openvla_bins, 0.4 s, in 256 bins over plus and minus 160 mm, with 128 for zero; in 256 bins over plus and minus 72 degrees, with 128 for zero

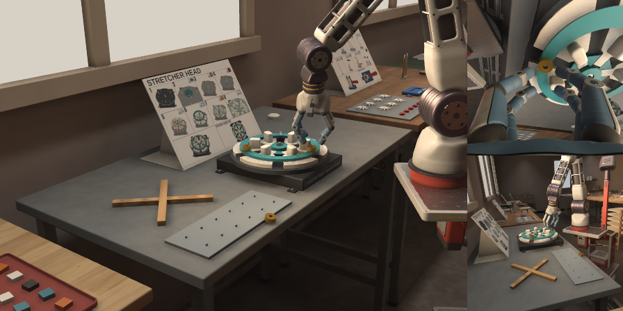R 229 -55 1525, 7 83 55, -97 -6 22, 33, tips 18 -24 147, 18 24 147, -18 24 147, -18 -24 146. Base. Camera 584, -2 -94 -34

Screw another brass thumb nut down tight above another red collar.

119 129 126 127 50 100 65 128 128 128 128 128 128 128 128 128 128 128 128 128 128 128
